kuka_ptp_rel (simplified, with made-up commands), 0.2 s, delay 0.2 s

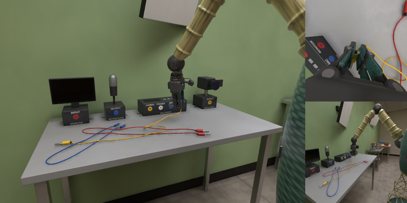R joints 147 12 -7 113 -35 -34 11, 673 -412 98, 2 -24 -97, -10 97 -24, 13. Torso joints 547. Base. Camera 209 443 372, 58 -77 -26, -80 -60 0

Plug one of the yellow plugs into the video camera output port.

PTP_REL {A1 -0.30, A2 0.15, A3 -5.00, A4 0.35, A5 0.06, A6 1.05, A7 1.41}
GRIP(0.0)
SET_torso({t1 1.2})
